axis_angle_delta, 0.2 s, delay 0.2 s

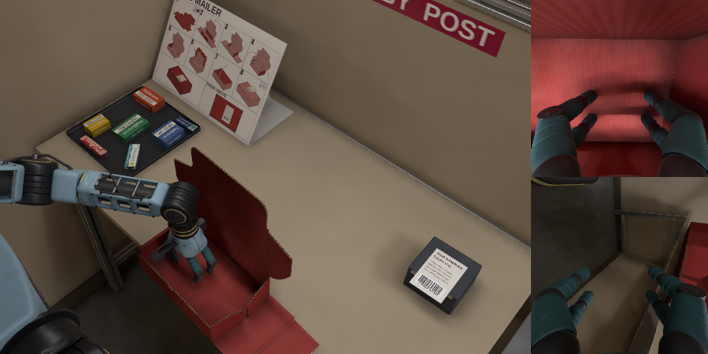R 333 -345 737, 37 76 -53, 3 56 83, 76, tips 18 -46 131, 19 46 131, -19 46 131, -19 -46 131. L 442 17 817, 0 -1 -100, 6 100 -1, 60, tips 19 40 130, 19 -37 131, -19 -40 131, -19 39 130. Base. Camera 44 -576 1919, 48 44 -76, 67 -74 0

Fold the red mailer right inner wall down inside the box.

right position: 0.1 1.9 2.4; rotation: -0.87 0.47 -0.14 0.8; thumb: 0.0 0.0 0.0; index: 0.0 0.0 0.0; middle: 0.0 0.0 0.0; ring: 0.0 0.0 0.0
left position: -0.1 0.2 -1.0; rotation: 0.67 0.73 0.08 0.4; gripper: 6.8; thumb: 0.0 0.3 0.0; index: 0.0 -0.5 0.0; middle: 0.0 -0.1 0.0; ring: 0.0 0.3 0.0
base: 0.0 0.0 0.0
